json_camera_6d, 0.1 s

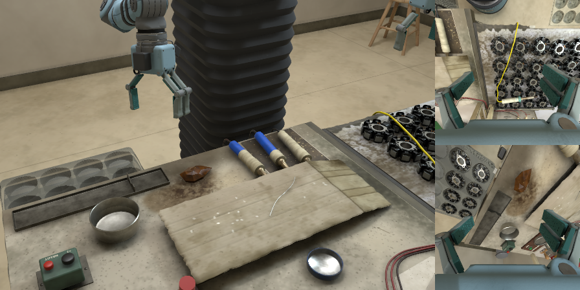R -133 -72 916, 2 94 34, 85 16 -50, 120. L 482 -240 995, 0 82 57, 89 -26 37, 120. Camera 627, 0 -82 -57
{"right": {"position": [-0.133, -0.072, 0.916], "rotation": [0.519, -0.302, 0.800, 0.854, 0.157, -0.496], "gripper": 0.120}, "left": {"position": [0.482, -0.240, 0.995], "rotation": [-0.452, -0.506, 0.735, 0.892, -0.257, 0.372], "gripper": 0.120}}

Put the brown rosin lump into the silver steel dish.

{"right": {"position": [-0.090, -0.077, 0.908], "rotation": [0.620, -0.275, 0.735, 0.784, 0.174, -0.596], "gripper": 0.120}, "left": {"position": [0.482, -0.240, 0.995], "rotation": [-0.452, -0.506, 0.735, 0.892, -0.257, 0.372], "gripper": 0.120}}
